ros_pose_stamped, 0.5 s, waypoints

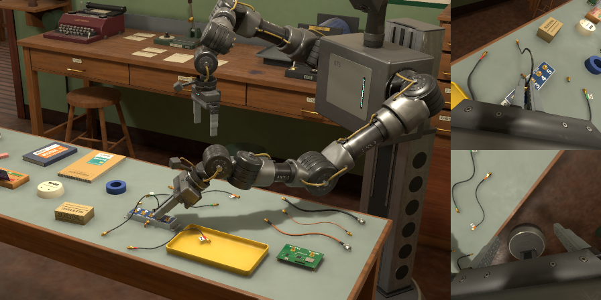R 576 -123 152, 0 0 -100, 0 -100 0, 110. L 832 143 40, 69 -24 -68, -33 -94 0, 7. Camera 1331 1506 849, -41 -82 -40, -90 45 2
right_pose: {position: {x: 0.5760, y: -0.1235, z: 0.1518}, orientation: {x: -1.000, y: 0.000, z: 0.000, w: 0.000}}
right_gripper: {position: 0.1100}
left_pose: {position: {x: 0.8321, y: 0.1426, z: 0.0397}, orientation: {x: 0.903, y: -0.156, z: 0.395, w: 0.067}}
left_gripper: {position: 0.0073}

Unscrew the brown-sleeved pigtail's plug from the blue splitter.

right_pose: {position: {x: 0.5765, y: -0.1230, z: 0.1516}, orientation: {x: -1.000, y: 0.000, z: 0.000, w: 0.000}}
left_pose: {position: {x: 0.8324, y: 0.1404, z: 0.0388}, orientation: {x: 0.890, y: 0.222, z: 0.388, w: -0.093}}
left_gripper: {position: 0.0003}
